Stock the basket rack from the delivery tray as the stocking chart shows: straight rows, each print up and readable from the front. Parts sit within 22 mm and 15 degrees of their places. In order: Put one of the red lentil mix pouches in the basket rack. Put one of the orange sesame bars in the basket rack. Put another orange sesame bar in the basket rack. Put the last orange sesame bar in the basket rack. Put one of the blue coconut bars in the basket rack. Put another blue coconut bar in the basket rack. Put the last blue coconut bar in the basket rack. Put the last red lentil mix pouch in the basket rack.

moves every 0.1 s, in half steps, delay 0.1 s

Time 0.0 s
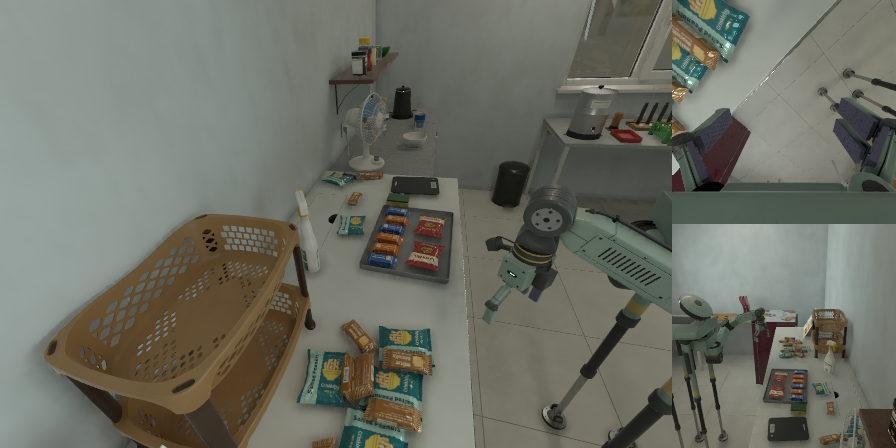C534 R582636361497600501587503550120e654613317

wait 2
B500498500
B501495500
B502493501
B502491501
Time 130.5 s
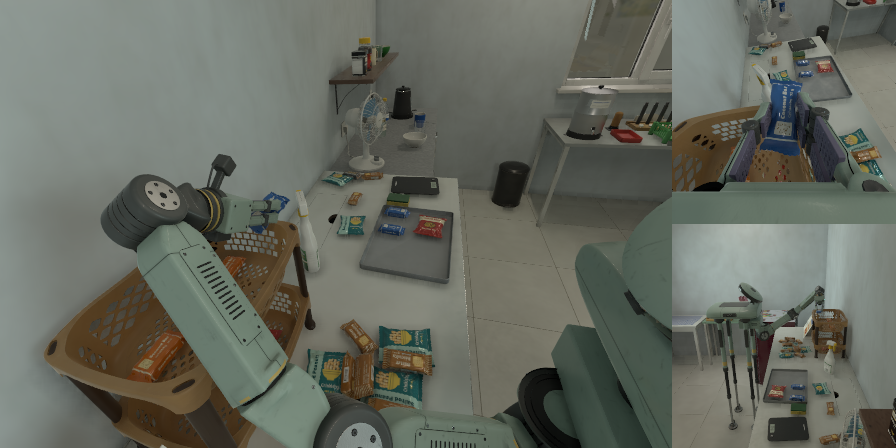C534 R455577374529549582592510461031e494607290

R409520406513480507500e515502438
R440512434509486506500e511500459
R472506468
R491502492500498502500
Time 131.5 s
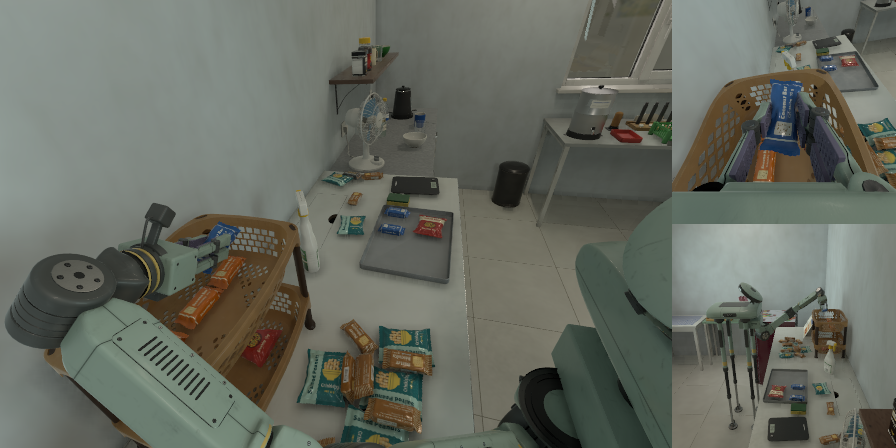C534 R439581357517543589595517474031e497608277

R497560487478492508500
R493586482467490510500
R494598480465490509500
R495604483470492508500
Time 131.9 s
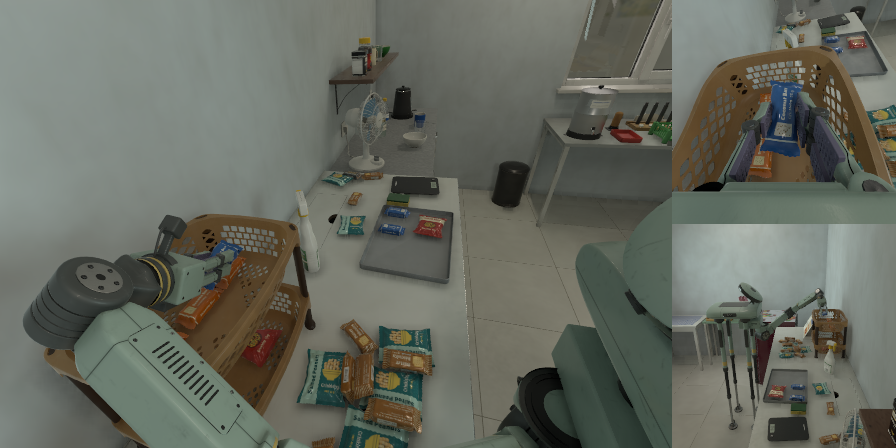C534 R438591355511555583595518476031e498609272

R497600485476494505500
R498582491485496501500e508516469
R499556496492498500500
R498528498
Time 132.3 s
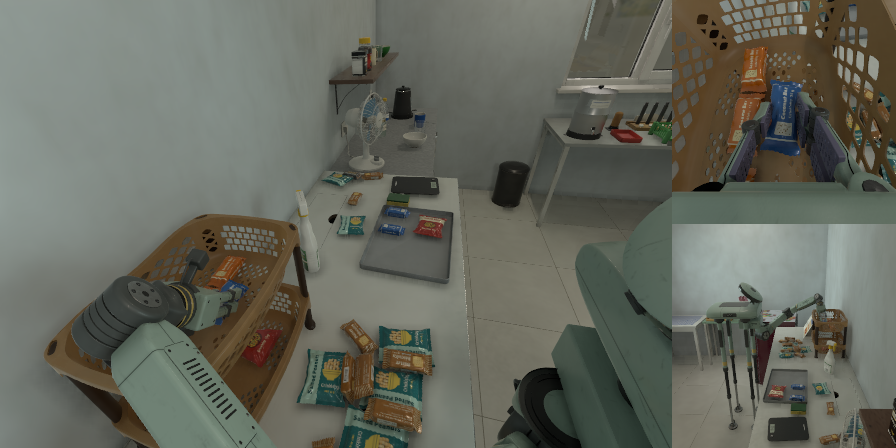C534 R437611352505569572596517477031e500612264

hold
hold
hold
hold
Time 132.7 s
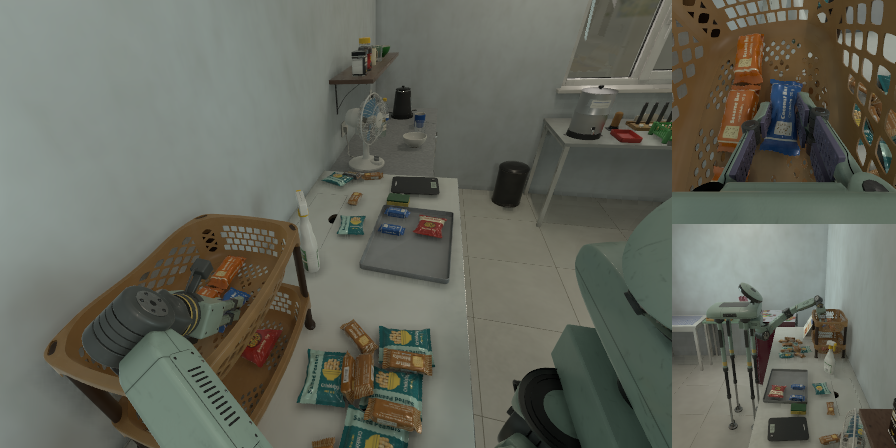C534 R437615352504570572596517477031e501613262

hold
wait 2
R500500500500500500516
hold
hold
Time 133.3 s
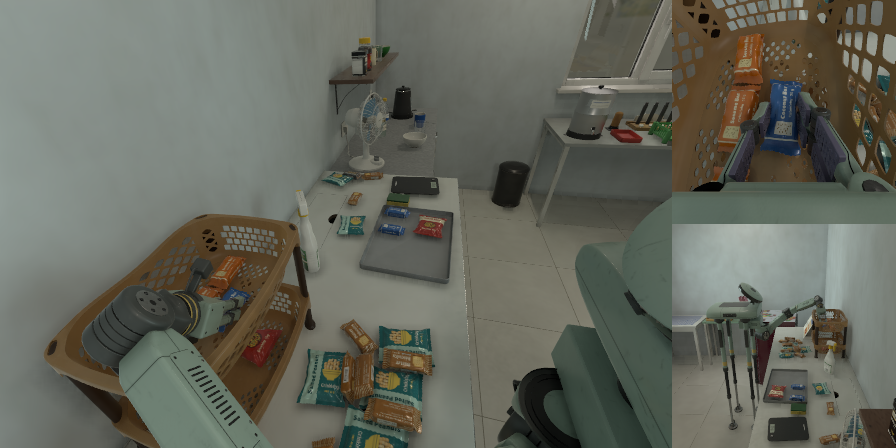C534 R437614352504570571596517477036e501613262

hold
hold
hold
R500496500
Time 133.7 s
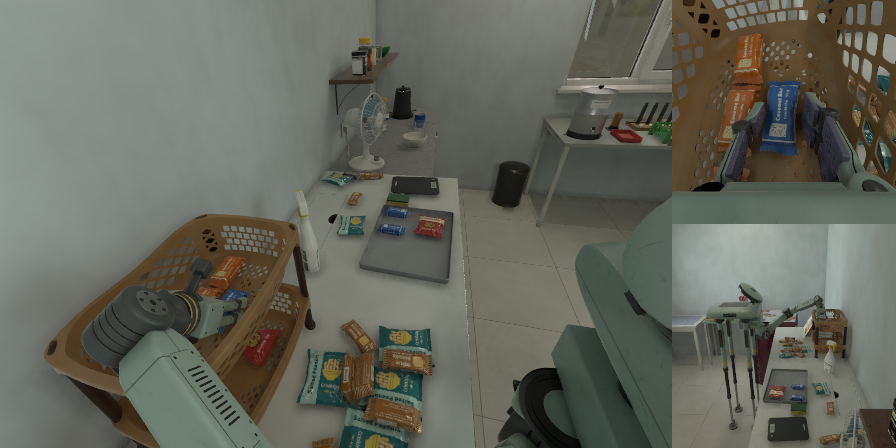C534 R437614352504570571596517477047e501613262

R502476500502500500500
R504452503506502499500
R507426508511504498500
R506410511517506495500
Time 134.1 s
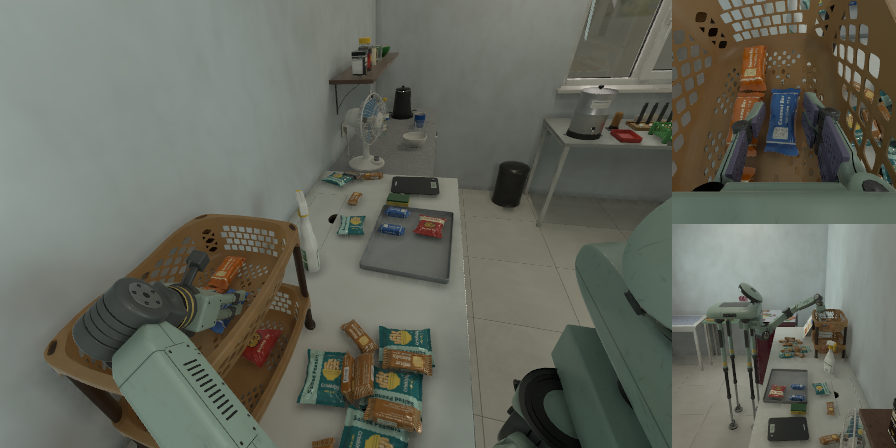C534 R438608352505568573596518477047e501612264

R507402518526506495500
R504404521532508492500
R503414523533510490500
R509426526528506492505
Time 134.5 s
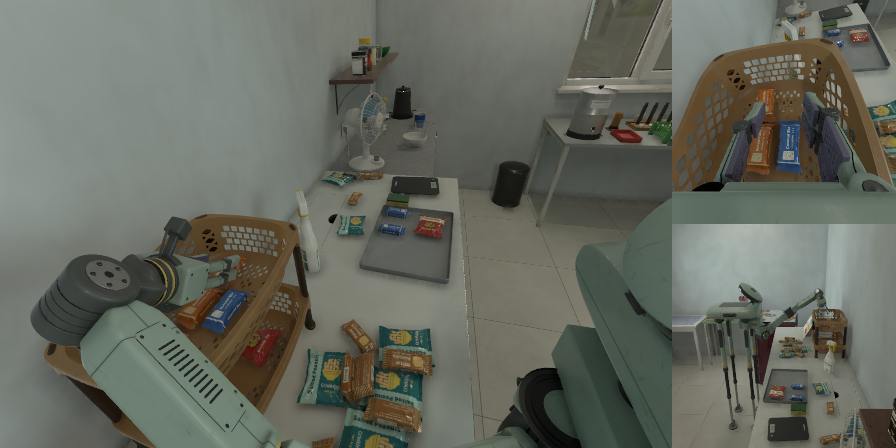C534 R439588356512553584595518475047e499608272

R530452543516492493500
R553480560503476495500
R567496571499468494497e526502436
R571502572497466493500e516508454
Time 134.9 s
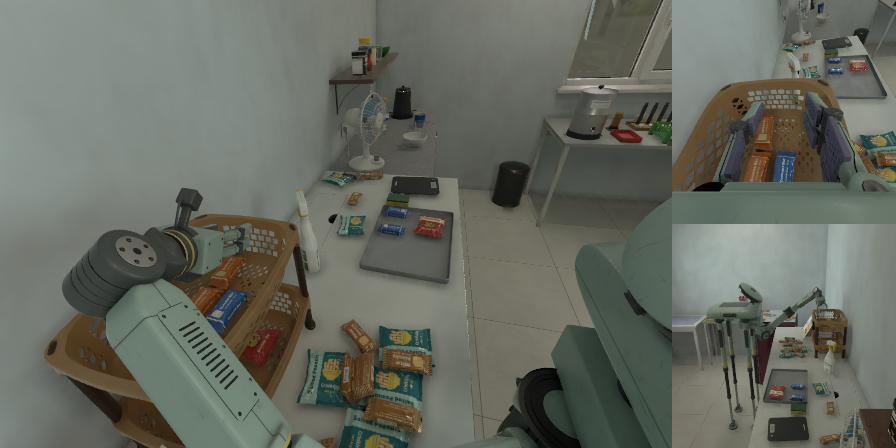C534 R446580366506545589598515485052e499608271

R571506572497466493500e505510475
R574506575497466493500e502504488
R573508572497466493500e499498504
R572508574497466493500e499490516
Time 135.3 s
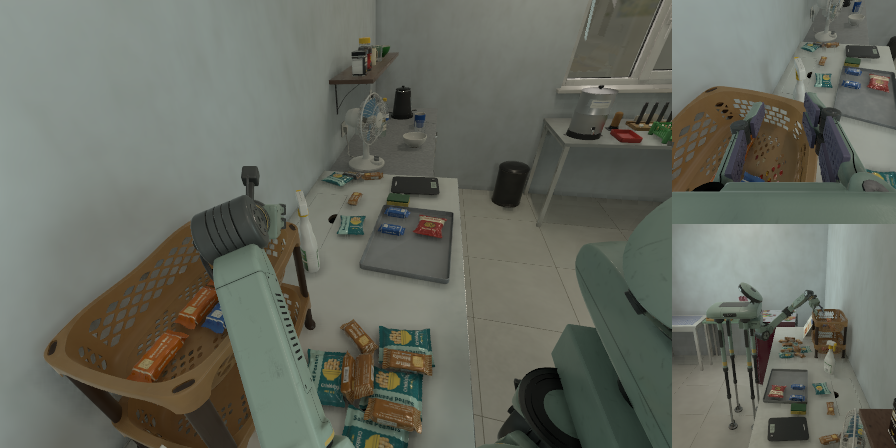C534 R460581381487547587599510509049e502608265

R570510574499468494500e495484532
R571512572499468494500e491482543
R569512572499466494500e488480559
R569512572500466492500e486478575
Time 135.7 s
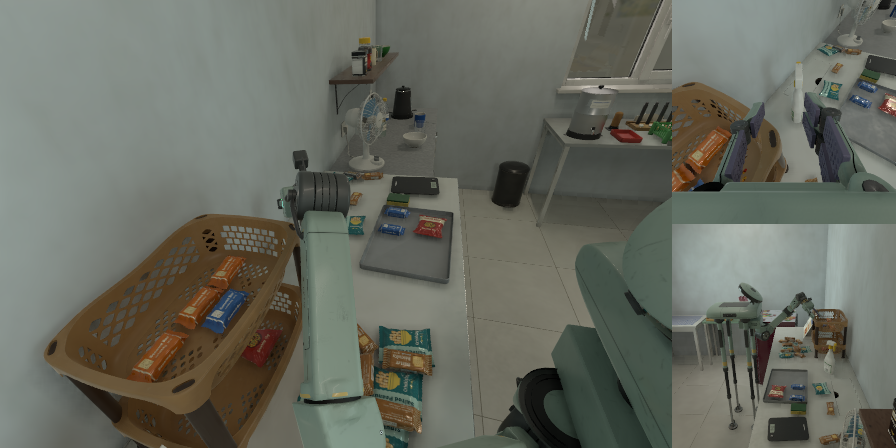C534 R475583396469549581595506532049e501605271

R572516574500466492500e487478593
R569516572500466492500e489480604
R562514564499468494500e492484605
R553510552501474496500e499488594
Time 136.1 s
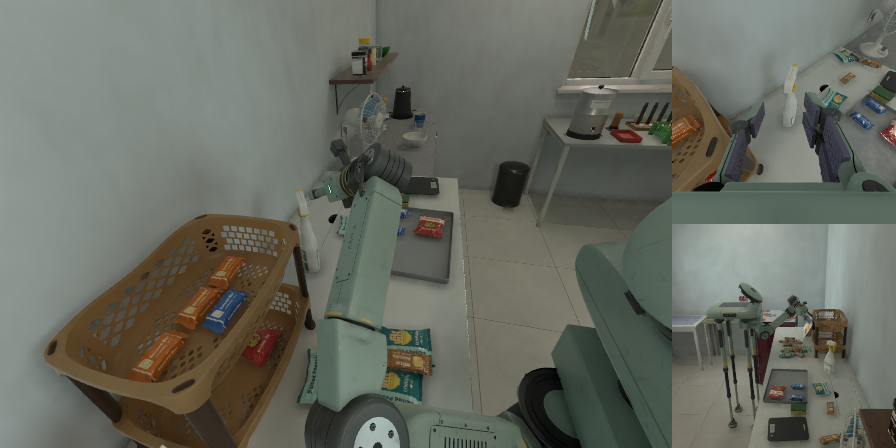C534 R489586411453552572584502554049e498601289

R532506531500484498500e500494557
hold
R498500498500500498500
hold
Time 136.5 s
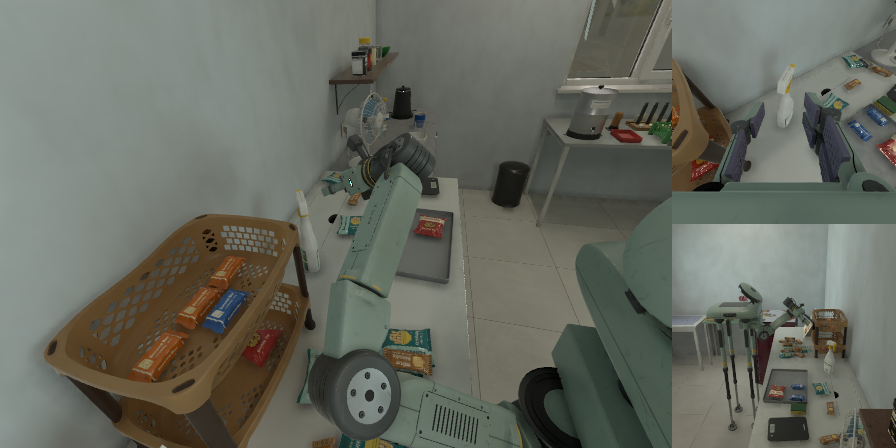C534 R494587416447552567579500562049e498599302

hold
B500497500
B500493500
B500487500
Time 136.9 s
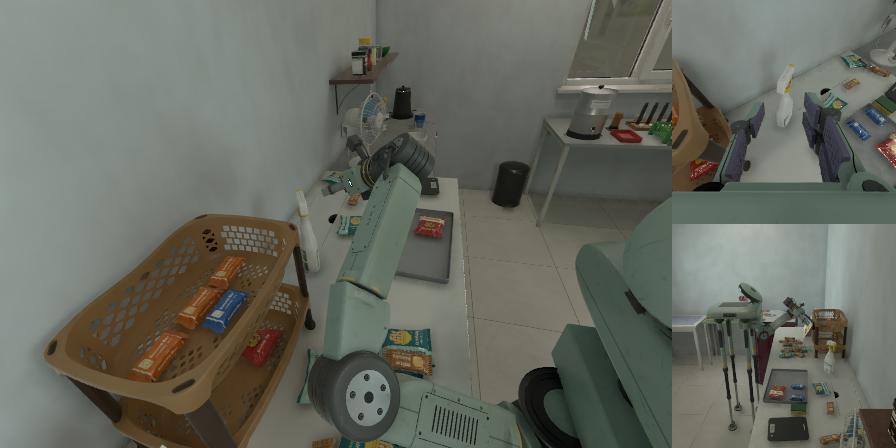C534 R494587416448552567579500561049e498599302

B500482500
B500478500
R500500502 B500474500
B500470500
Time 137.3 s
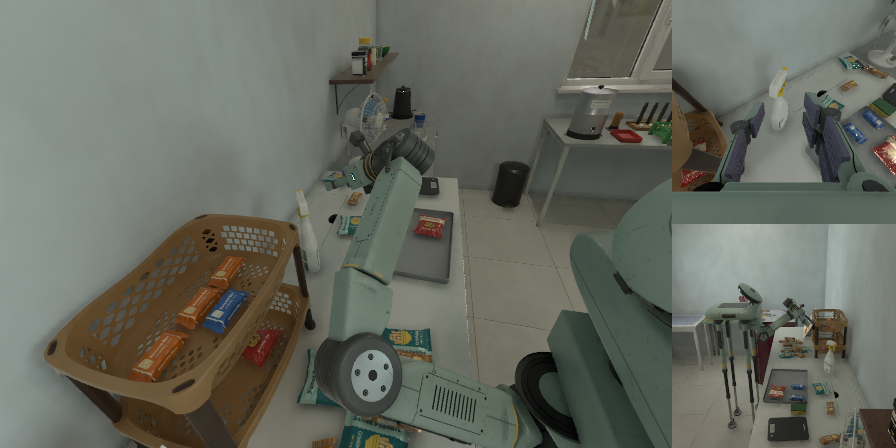C534 R496587424448552567579500561049e499600308

B500466500
B500463500
B500460500
B500458500
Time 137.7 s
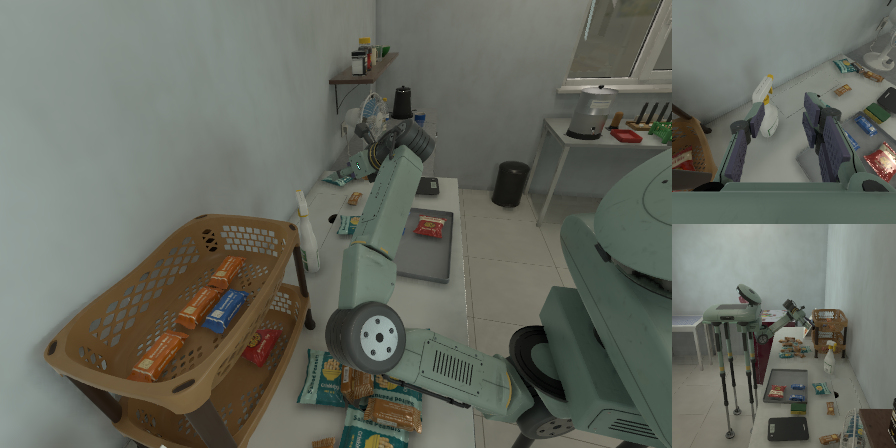C534 R500587438448552567579500561049e503599321

B500456500
B501454501
B501454500
B500454500
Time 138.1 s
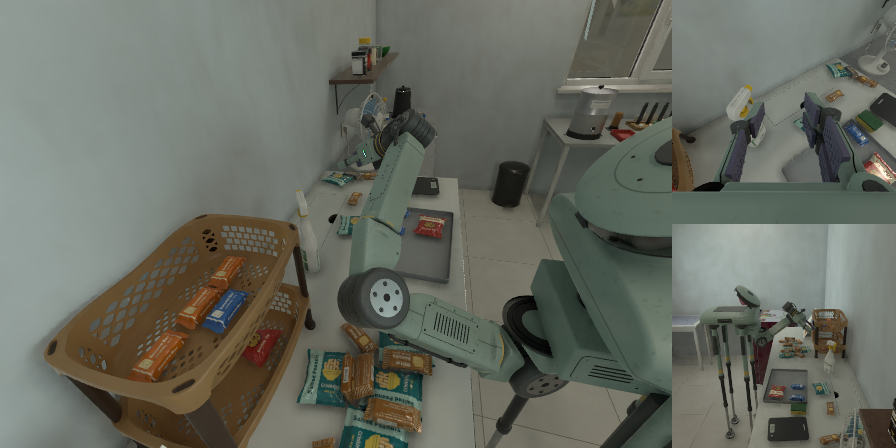C534 R505587455448552567579500561049e508599338

B500454500
B500455500
B500457500
B500459500
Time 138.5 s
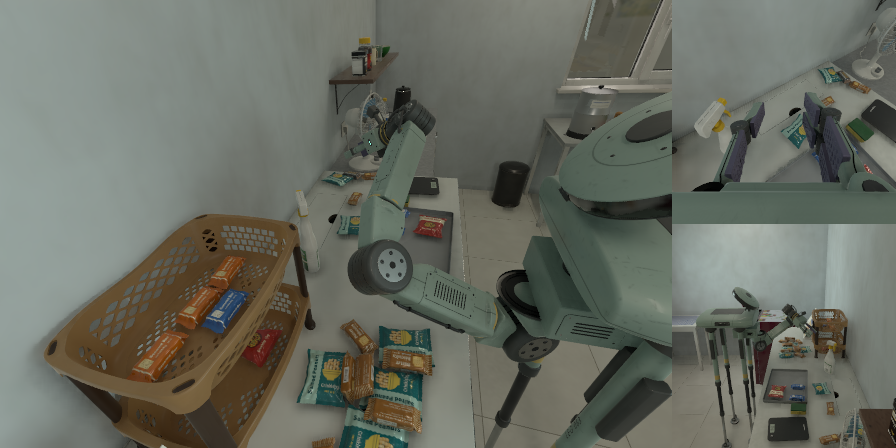C534 R510587473448552567579500561049e512599356

B500462500
B500464500
B500468500
B500472500
